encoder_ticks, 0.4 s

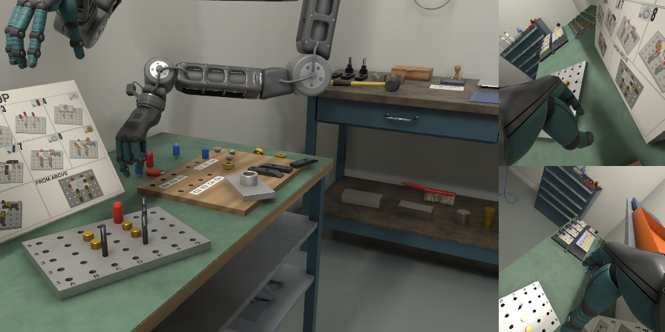R joints 47 7 -38 89 12 -93 37, 634 -48 371, 0 0 -100, 100 0 0, 96, tips 15 -12 123, 21 106 124, 4 106 125, -13 107 122. L joints 8 2 -60 93 -25 -77 62, 384 -87 91, 0 1 -100, -100 1 0, 19, tips 15 -23 124, 15 -71 126, 6 -43 74, -10 -40 66. Torso joints 552. Base. Camera 1303 565 471, -88 -35 -32, -38 93 1
2587,2130,1621,3061,2185,991,2470,96,15,-12,123,21,106,124,4,106,125,-13,107,122,2137,2067,1369,3101,1765,1174,2751,19,15,-23,124,15,-71,126,6,-43,74,-10,-40,66,552,0,0,2048

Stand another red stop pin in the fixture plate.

2586,2130,1620,3062,2184,991,2470,96,15,-12,123,21,106,124,4,106,125,-13,107,122,2047,2036,1269,3126,1641,1092,2857,19,15,-23,124,15,-71,126,6,-43,74,-10,-40,65,552,0,0,2048
